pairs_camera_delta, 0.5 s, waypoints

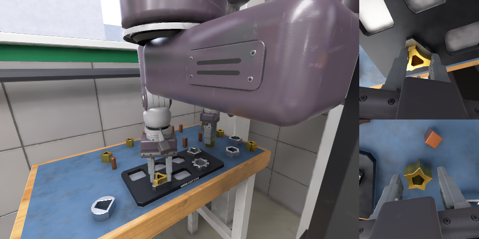R 137 84 729, 0 96 29, 48 -26 84, 58. L -54 163 472, 2 96 29, 100 -4 8, 36. Base. Camera 1134, -1 -96 -29

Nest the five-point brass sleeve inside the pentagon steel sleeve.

R: position x=-1 y=+0 z=+1 rotation rx=+0.3 ry=+0.0 rz=-0.1 grip=-27 | L: position x=+0 y=+1 z=+0 rotation rx=+0.0 ry=+0.0 rz=-0.1 grip=+12 | base forward=+0 left=+0 turn_left=+0.0
